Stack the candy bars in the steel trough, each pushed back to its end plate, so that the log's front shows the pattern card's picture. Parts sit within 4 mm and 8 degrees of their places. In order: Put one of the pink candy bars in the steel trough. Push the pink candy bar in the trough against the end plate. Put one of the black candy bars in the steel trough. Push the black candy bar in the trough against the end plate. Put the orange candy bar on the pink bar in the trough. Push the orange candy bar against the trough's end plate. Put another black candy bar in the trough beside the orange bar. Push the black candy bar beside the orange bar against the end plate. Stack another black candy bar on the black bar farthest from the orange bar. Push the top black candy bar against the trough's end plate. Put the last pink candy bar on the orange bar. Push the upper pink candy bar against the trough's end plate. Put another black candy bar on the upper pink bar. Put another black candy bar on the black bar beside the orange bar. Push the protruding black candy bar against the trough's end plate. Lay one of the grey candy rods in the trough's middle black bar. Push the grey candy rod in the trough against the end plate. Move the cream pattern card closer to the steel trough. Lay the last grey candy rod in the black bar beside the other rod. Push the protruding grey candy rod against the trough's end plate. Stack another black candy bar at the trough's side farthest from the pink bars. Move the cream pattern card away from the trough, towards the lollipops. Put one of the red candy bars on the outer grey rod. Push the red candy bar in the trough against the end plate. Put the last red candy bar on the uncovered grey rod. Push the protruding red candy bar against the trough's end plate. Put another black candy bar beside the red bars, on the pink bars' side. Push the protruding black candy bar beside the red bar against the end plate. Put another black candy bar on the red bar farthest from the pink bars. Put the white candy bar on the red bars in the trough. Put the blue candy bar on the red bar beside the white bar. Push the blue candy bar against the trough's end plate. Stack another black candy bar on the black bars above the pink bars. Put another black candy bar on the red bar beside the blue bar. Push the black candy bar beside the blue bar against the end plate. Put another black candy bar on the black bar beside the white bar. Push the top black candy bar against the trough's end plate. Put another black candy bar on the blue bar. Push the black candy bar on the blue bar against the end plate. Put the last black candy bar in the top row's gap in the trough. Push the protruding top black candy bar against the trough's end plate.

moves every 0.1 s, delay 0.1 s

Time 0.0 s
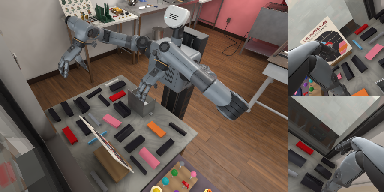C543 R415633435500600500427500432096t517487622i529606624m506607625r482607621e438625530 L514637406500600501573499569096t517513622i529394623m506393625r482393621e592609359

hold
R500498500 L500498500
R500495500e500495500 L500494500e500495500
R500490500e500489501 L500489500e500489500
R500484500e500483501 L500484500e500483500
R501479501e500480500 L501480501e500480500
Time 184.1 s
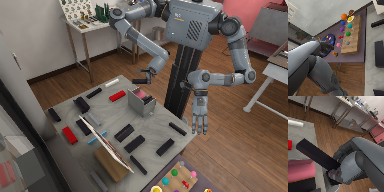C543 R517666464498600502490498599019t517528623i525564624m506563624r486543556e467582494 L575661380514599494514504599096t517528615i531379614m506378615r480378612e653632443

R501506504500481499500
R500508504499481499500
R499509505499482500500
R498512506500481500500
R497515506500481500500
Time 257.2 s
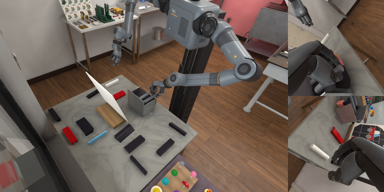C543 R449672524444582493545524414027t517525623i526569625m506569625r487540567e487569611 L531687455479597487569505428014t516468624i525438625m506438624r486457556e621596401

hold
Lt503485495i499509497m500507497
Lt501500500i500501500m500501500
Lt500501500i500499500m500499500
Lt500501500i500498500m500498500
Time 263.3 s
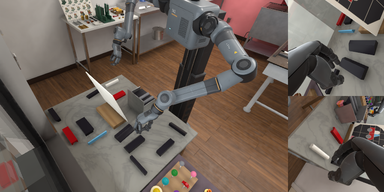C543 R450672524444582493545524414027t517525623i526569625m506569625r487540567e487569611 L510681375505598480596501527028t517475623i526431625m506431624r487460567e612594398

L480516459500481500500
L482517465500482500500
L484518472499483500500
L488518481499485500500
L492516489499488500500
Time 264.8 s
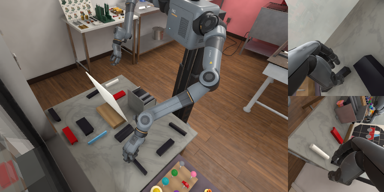C543 R449672524444582493545524414027t517525623i526569625m506569625r487540567e487569611 L498702351515598485572500569028t517475623i526431625m506431624r487460567e585616406

L500511500m500504500
L500505500t500496500i499506499m500504500
Lt500497500i499506499m500504500
Lt500497500i499506500m500504500
Lt500496500m500504500
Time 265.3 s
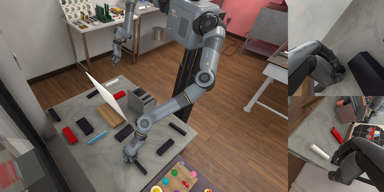C543 R449672524444582493545524414027t517525623i526569625m506569625r487540567e487569611 L498707351515598485572500569016t517470623i525439624m506436624r487460567e582619409

L501500500t500501500i500499500m500504500
Lm500505500
Lt500494499i500505499m500501500
Lt502482495i499511497m500505497r500500498
Lt503471489i499515495m500510494r500500497
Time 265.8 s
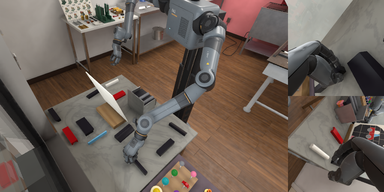C543 R449672524444582493545524414027t517525623i526569625m506569625r487540567e487569611 L498707351515598485572500569013t517471624i525440625m506441625r487460567e582619409

Lt504470487i499516493m500512493
Lm500512494r500500497
Lt504471488i499517493r500500497
hold
Lr500500497
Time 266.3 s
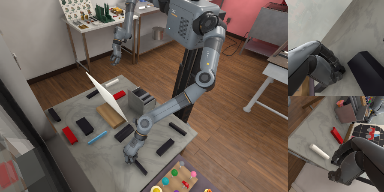C543 R449672524444582493545524414027t517525623i526569625m506569625r487540567e487569611 L498707351515598485572500569009t517467623i525442625m506441624r487460562e582619409

L499500500
hold
Lr500499497
hold
hold
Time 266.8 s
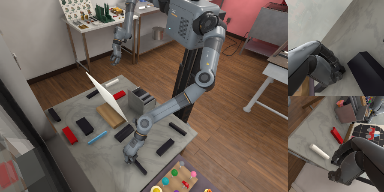C543 R449672524444582493545524414027t517525623i526569625m506569625r487540567e487569611 L498707351515598485572500569009t516467623i525442625m506441624r487459558e582619409

L500490500e505492493
L501480501500501500500r500499499
L504479503500505500500
L507484507500510500500
L512487514500514500500
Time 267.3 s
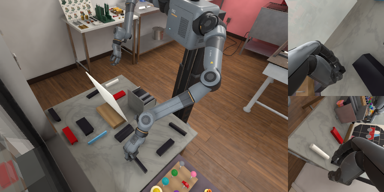C543 R449672524444582493545524414027t517525623i526569625m506569625r487540567e487569611 L499700352514598484576500565009t516467623i525442625m506441624r486458556e587614405

L517488521500517500500
L520489528500519500500
L521488533500519500500
L522487537500519500500
L522487539500519499500
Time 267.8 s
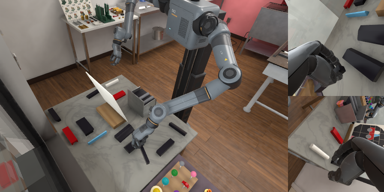C543 R449672524444582493545524414027t517525623i526569625m506569625r487540567e487569611 L509693366507598479593501536009t516467623i525442625m506441624r486458556e604605400

L521488540500518499500
L520488542500519499500
L520487544500519500500e519473499
L520487545500519500500
L519488546501519499500
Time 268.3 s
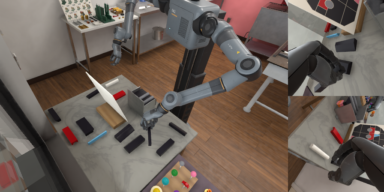C543 R449672524444582493545524414027t517525623i526569625m506569625r487540567e487569611 L520686389500597477600501501009t516467623i525442625m506441624r486458556e618592399

L517488548501519499500
L516488548501518499500
L515489548501518499500
L514489550501519500500
L513490550501519500500
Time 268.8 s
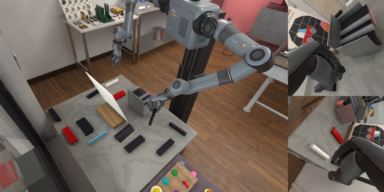C543 R449672524444582493545524414027t517525623i526569625m506569625r487540567e487569611 L529679416493597479594500466009t516467623i525442625m506441624r486458556e624580400

L511491551500519499500t505472488
L509492551501518499500
L507496547501517500500
L505500543501516500500
L503505534501513499500
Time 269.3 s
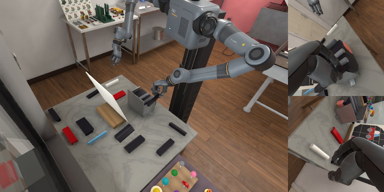C543 R449672524444582493545524414027t517525623i526569625m506569625r487540567e487569611 L534675444486598483577500436009t517467623i525442625m506441624r486458556e623578399

L501509525501511499500
L500507514
hold
L500500500500500500500
hold
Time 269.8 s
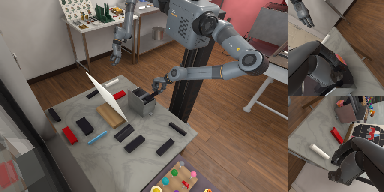C543 R449672524444582493545524414027t517525623i526569625m506569625r487540567e487569611 L534678453485598486568500427009t517467623i525442625m506441624r486458556e619584398

L500501499500500501500
L501506497501500502500
L503511495503499503500
L504512494
L505511495
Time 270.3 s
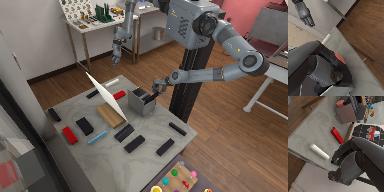C543 R449672524444582493545524414027t517525623i526569625m506569625r487540567e487569611 L534681451482598488569504428009t517467623i525442625m506441624r486458556e621586399

L503508497500500501500
L501505499
hold
L500501500
hold
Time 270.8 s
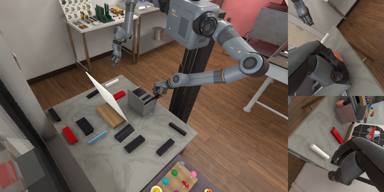C543 R449672524444582493545524414027t517525623i526569625m506569625r487540567e487569611 L535684450481598488569504428009t517467623i525442625m506441624r486458556e623588400

hold
Lt504479493i499514495m500509496
Lt501493498i500505499m500503499
Lt500501500i500499500m500499500
Lt500501500i500499500
Lt500501500i500498500m500498500
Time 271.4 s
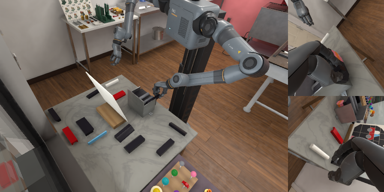C543 R449672524444582493545524414027t517525623i526569625m506569625r487540567e487569611 L535684450481598488569504428011t517469623i525441625m506440624r486458556e623588400

Lt500502500i500498500m500498500
Lt500504500i500496500m500496500
hold
Lt500501500i500496500r500501503
Lr500501505
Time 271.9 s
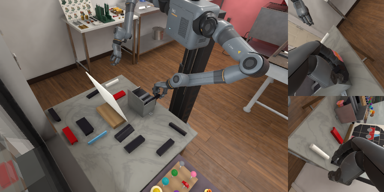C543 R449672524444582493545524414027t517525623i526569625m506569625r487540567e487569611 L535685450482598488569504428020t517473623i525436625m506436624r486458556e623588400

Lm500499500r500501505
Lr500501506
Lr500501505
Lr500501504
L501500501r500500503
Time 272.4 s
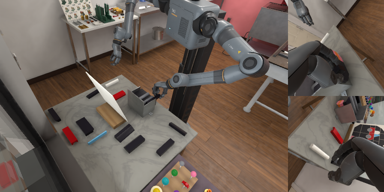C543 R449672524444582493545524414027t517525623i526569625m506569625r487540567e487569611 L535685450481598488569504428021t517472623i525434625m506435624r487460564e623588400

L507500507
L514500513499500500500
L518500515
L518500515
L513501509
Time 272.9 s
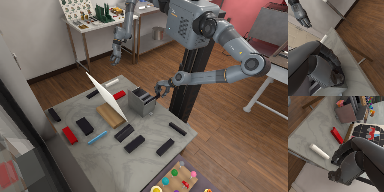C543 R449672524444582493545524414027t517525623i526569625m506569625r487540567e487569611 L541685455482597488569504428021t517472623i525434625m506434624r487460567e627589402

L508502502
L506503497
L506504494
L504503494
L500501494
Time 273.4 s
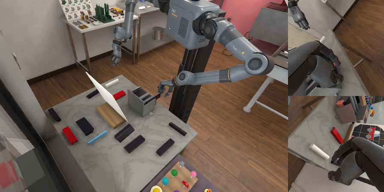C543 R449672524444582493545524414027t517525623i526569625m506569625r487540567e487569611 L546686456481597487569504428021t517472623i525434625m506434624r487460567e631589404

L493500491500500501500
L487500488
L484500486
L484500485
L487500488
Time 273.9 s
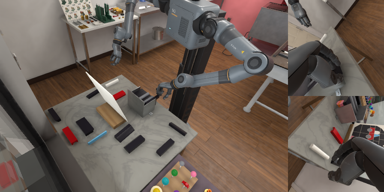C543 R450672524444582493545524414027t517525623i526569625m506569625r487540567e487569611 L541686450481597487569504428021t517472623i525434625m506435624r487460567e628588402

L491500491
hold
L500499500
L505496504
L509492508
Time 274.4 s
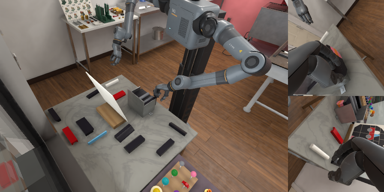C543 R450672524444582493545524414027t517525623i526569625m506569625r487540567e487569611 L537686447481597487569504427021t517472623i525434625m506435624r487460567e624587400

L509486508
L506481506
L503487504
L501496502
hold
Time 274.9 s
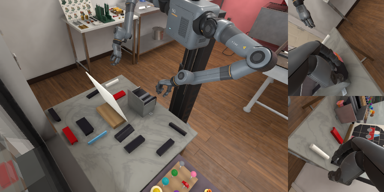C543 R450672524444582493545524414027t517525623i526569625m506569625r487540567e487569611 L541679450481597487569504428021t517472623i525434625m506435624r487460567e627581401

hold
L492497491500496499500t500502500i500498499m500497500
L484493482500492498500t500508500i501492499m500492500
L478490477499489497500t500512500i501489499m500488500
L474487474499487496500i501491500
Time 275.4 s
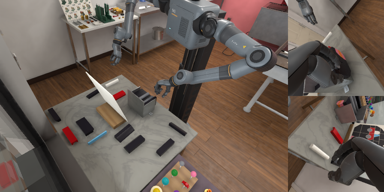C543 R450672524444582493545524414027t517525623i526569625m506569625r487540567e487569611 L538678446483598486573503432026t517474624i525432624m506432624r487460567e626580400

L470484474500485496500
L468481476500483496500t500502500e482496493
L468478480500482496500
L469476483500482496500i500499500
L470475487500482496500
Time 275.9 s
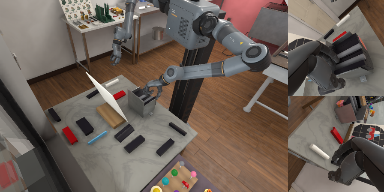C543 R449672524444582493545524414027t517525623i526569625m506569625r487540567e487569611 L522669433496598483590496456045t517484623i526423624m506422624r487460567e617578397

L471474490501482496500
L472473493501482496500
L474472494501483496500
L475471496502483496500
L476470496502482496500
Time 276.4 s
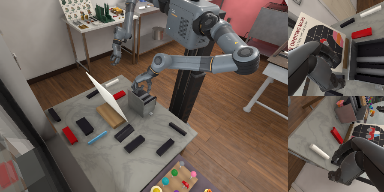C543 R449672524444582493545524414027t517525623i526569625m506569625r487540567e487569611 L507654427510599486599489489045t517484624i526422624m506422624r487460567e606580395

L477470496502482496500
L478471495503482497500
L480472495503483497500
L481472495503483497500
L481474495503482497500e476493501
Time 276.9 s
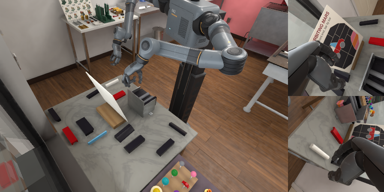C543 R449672524444582493545524414027t517525623i526569625m506569625r487540567e487569611 L495638425520598497596481522045t517484624i526422624m506422624r487460567e592580394

L481476495503482497500e476493502
L481479497504483498500e477497503
L482482499504483498500e475500505
L483486503504484498500e477500505
L484490506503485499500
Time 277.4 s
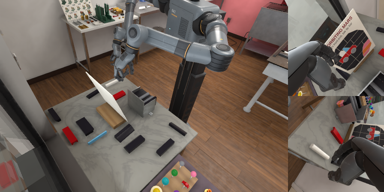C543 R449672524444582493545524414027t517525623i526569625m506569625r487540567e487569611 L484626424524596512582473551045t517484624i526422624m506422624r487460567e578578395

L486494509503487499500
L488495510502490499500
L494498507501494500500
hold
hold
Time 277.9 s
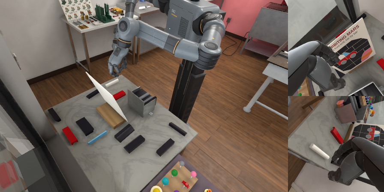C543 R449672524444582493545524414027t517525623i526569625m506569625r487540567e487569611 L477622428522595521569469566045t517484624i526422624m506422624r487460567e568579398

L501500499
hold
hold
B504500500
B515500500
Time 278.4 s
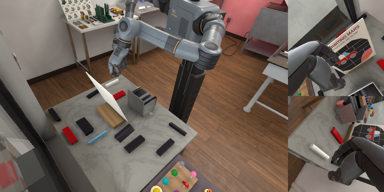C543 R449672524444582493545524414027t517525623i526569625m506569625r487540567e487569611 L477622428522595522569469566045t517484624i526422624m506422624r487460567e568579398

B529500500
B541500501
B549500501
B551500501
B547500500
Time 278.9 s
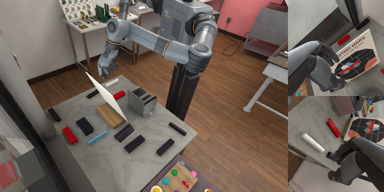C543 R435672516443582493545524414027t517525623i526569625m506569625r487540567e472569603 L463622420522595521569470566045t517484624i526422624m506422624r487460567e554579390

B539500500
B526500500
hold
hold
hold
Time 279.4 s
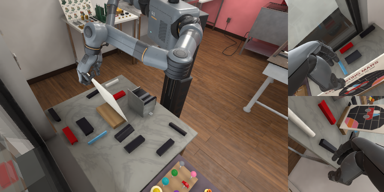C543 R418673506444583493545524414027t517525623i526569625m506569625r487540567e456569594 L446623411523595522569469566045t517484624i526422624m506422624r487460567e538579381

hold
hold
hold
hold
hold
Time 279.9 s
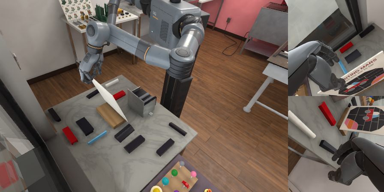C543 R419672507444582493545524414027t517525623i526569625m506569625r487540567e457569594 L447622411522595522569469566045t517484624i526422624m506422624r487460567e538579382

hold
L502498502
L500498502
L498499501500501500500
hold
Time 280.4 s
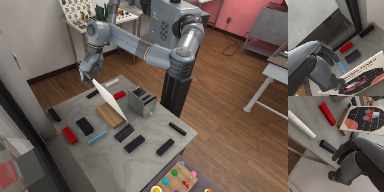C543 R419672507444582493545524414027t517525623i526569625m506569625r487540567e457569594 L448622412522595521569469566045t517484624i526422624m506422624r487460567e538579382

hold
hold
hold
hold
L502510502
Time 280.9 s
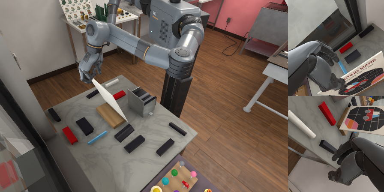C543 R419672507444582493545524414027t517525623i526569625m506569625r487540567e457569594 L447622412522595521569469565045t517484624i526422624m506422624r487460567e538579382

L503520504
L504524505
L505524506
L506523505
L505522505
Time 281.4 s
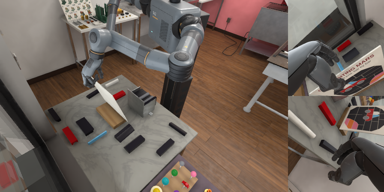C543 R419672507444582493545524414027t517525623i526569625m506569625r487540567e457569594 L449631414522595521569469565045t517484624i526422624m506422624r487460567e539583382

L504518504
L503513503
L502507502500500499500
hold
hold
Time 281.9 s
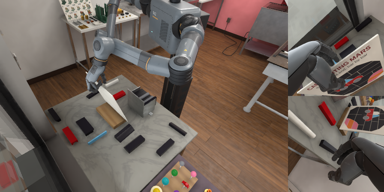C543 R419672507444582493545524414027t517525623i526569625m506569625r487540567e457569594 L451640416523595521569469565045t517484624i526422624m506422624r487460567e540587382

Lt500497500i500502500m500502500
Lt500495500i500504500m500505500
Lt500495500i500504500
Lt500495500i500504500m500504500
Lt500496500i500504500m500504500
Lt500496500i500504500m500504500
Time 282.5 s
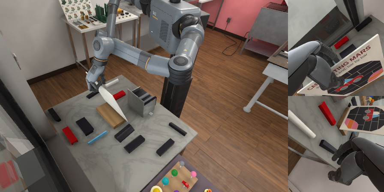C543 R419672507444582493545524414027t517525623i526569625m506569625r487540567e457569594 L451640416523595521569469565035t517479624i526427624m506427624r487460567e540587382

Lt500496500i500504500m500504500
Lt500496500i500504500m500504500
Lt500496500i500504500m500504500
Lt500496500i500504500m500504500
Lt500496500i500504500m500504500
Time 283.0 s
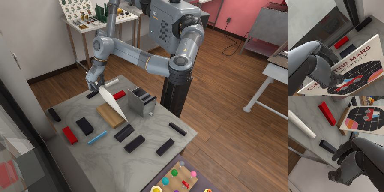C543 R419672507444582493545524414027t517525623i526569625m506569625r487540567e457569594 L451640416523595521569469565023t517473624i525433624m506434624r487460567e540587382

Lt500496500i500504500m500504500
Lt500496500i500504500m500504500
Lt500495500i500504500m500504500
Lt500495500i500504500m500504500
Lt500495500i500504500m500505500
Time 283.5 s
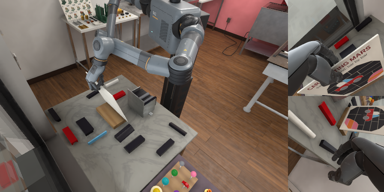C543 R419672507444582493545524414027t517525623i526569625m506569625r487540567e457569594 L451640416523595521569469565011t517467624i525439624m506440624r487460567e540587382

Lt500495500i500504500m500505500
Lt500495500i500505500m500505500
Lt500495500i500505500m500505500
Lt500500499i500505500m500499500
Lt501493498i500502499m500503498
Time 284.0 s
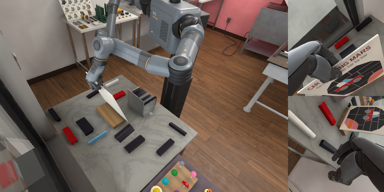C543 R419672507444582493545524414027t517525623i526569625m506569625r487540567e457569594 L451640416523595521569469565001t517462624i524444625m506445625r487460567e540587382

Lt502482493i499507497m500508496r500500497
Lt504472488i499512494m500513493
Lt504470486i499514494m500514493r500500497
Lr500500497
Li499514494r500500497
Lr500500497
